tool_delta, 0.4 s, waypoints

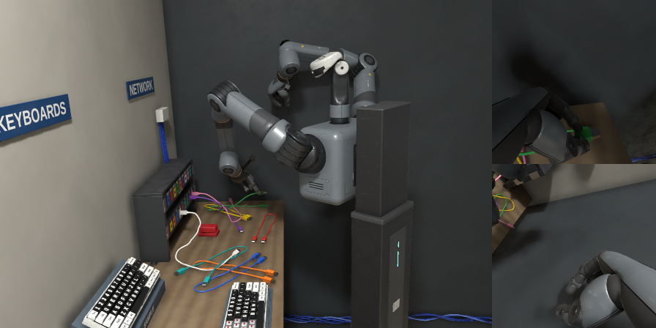R 146 214 1848, 40 74 54, -85 9 51, 9, tips 25 28 124, 25 64 124, 6 44 75, -13 40 67. L 18 581 1786, 54 84 2, 10 -4 -99, 2, tips 22 -33 124, 25 -59 124, 6 -43 75, -13 -40 67. Base. Camera 674, -1 25 97, 100 5 0

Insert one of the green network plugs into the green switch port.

R500500500500500500501t500500500i501500500m500500500r500500500 L483496463526502460498t505481494i499508497m500500500r500500500 B500500500
